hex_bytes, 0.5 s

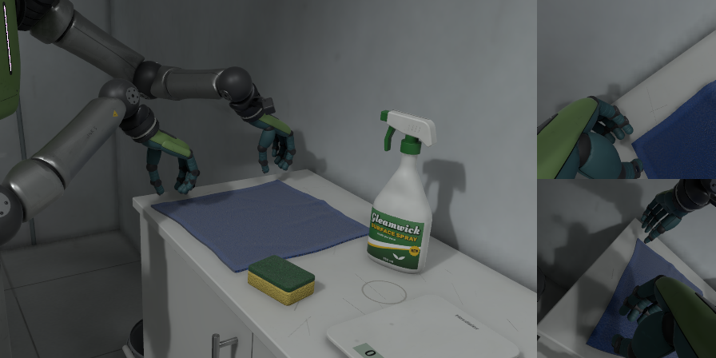R -180 448 1136, 0 100 0, 83 0 56, 26, tips 15 26 124, 21 67 125, 4 67 126, -12 68 122, -28 70 109. L 37 447 1296, 0 100 1, -82 1 -57, 35, tips 15 -22 125, 21 -71 126, 4 -72 125, -13 -72 122, -28 -74 109. Camera 497, 2 35 94, 100 -5 0

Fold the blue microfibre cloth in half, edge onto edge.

8617E592A800800800B128027EB7F58018147FD8008177FE80080D80080080E80082884A91D800800800B0B8017F380080081A7FA80080C8008008158017FF816800
